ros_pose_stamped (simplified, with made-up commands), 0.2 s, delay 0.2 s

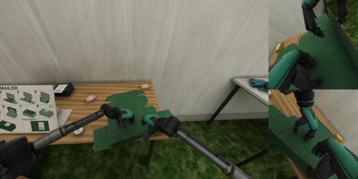R 424 -90 847, 7 3 -100, 89 44 8, 46, tips 14 18 124, 21 79 125, 4 80 125, -12 80 122, -28 82 109. L 492 25 797, 0 0 -100, -55 84 0, 37, tips 15 -21 124, 21 -71 125, 4 -73 125, -12 -74 122, -27 -77 109. Base. Head -2 36. Camera 106 -3 1397, 78 -3 -62, -3 -100 0
right_pose: {position: {x: 0.4244, y: -0.0904, z: 0.8475}, orientation: {x: 0.528, y: 0.849, z: 0.031, w: 0.025}}
right_gripper: {position: 0.0461}
right_thumb: {thumb_x: 0.0140, thumb_y: 0.0184, thumb_z: 0.1238}
right_index: {index_x: 0.0212, index_y: 0.0793, index_z: 0.1253}
right_middle: {middle_x: 0.0041, middle_y: 0.0797, middle_z: 0.1250}
right_ring: {ring_x: -0.0124, ring_y: 0.0804, ring_z: 0.1217}
right_little: {little_x: -0.0277, little_y: 0.0821, little_z: 0.1090}
left_pose: {position: {x: 0.4924, y: 0.0251, z: 0.7968}, orientation: {x: -0.287, y: 0.958, z: 0.000, w: 0.002}}
left_gripper: {position: 0.0366}
left_thumb: {thumb_x: 0.0147, thumb_y: -0.0206, thumb_z: 0.1236}
left_index: {index_x: 0.0206, index_y: -0.0713, index_z: 0.1245}
left_middle: {middle_x: 0.0041, middle_y: -0.0731, middle_z: 0.1247}
left_ring: {ring_x: -0.0123, ring_y: -0.0744, ring_z: 0.1217}
left_little: {little_x: -0.0274, little_y: -0.0767, little_z: 0.1091}
base: {forward: 0.0000, left: 0.0000, turn_left: 0.000}
head: {pan: -0.034, tilt: 0.628}

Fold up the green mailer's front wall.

right_pose: {position: {x: 0.4098, y: -0.0943, z: 0.8410}, orientation: {x: 0.527, y: 0.849, z: 0.030, w: 0.023}}
right_gripper: {position: 0.0502}
right_thumb: {thumb_x: 0.0150, thumb_y: 0.0144, thumb_z: 0.1238}
right_index: {index_x: 0.0210, index_y: 0.0789, index_z: 0.1254}
right_middle: {middle_x: 0.0041, middle_y: 0.0790, middle_z: 0.1243}
right_ring: {ring_x: -0.0125, ring_y: 0.0803, ring_z: 0.1217}
right_little: {little_x: -0.0277, little_y: 0.0828, little_z: 0.1091}
left_pose: {position: {x: 0.4903, y: 0.0268, z: 0.7837}, orientation: {x: -0.286, y: 0.958, z: 0.000, w: 0.001}}
left_gripper: {position: 0.0329}
left_thumb: {thumb_x: 0.0157, thumb_y: -0.0237, thumb_z: 0.1237}
left_index: {index_x: 0.0209, index_y: -0.0720, index_z: 0.1250}
left_middle: {middle_x: 0.0042, middle_y: -0.0732, middle_z: 0.1248}
left_ring: {ring_x: -0.0123, ring_y: -0.0743, ring_z: 0.1217}
left_little: {little_x: -0.0274, little_y: -0.0773, little_z: 0.1091}
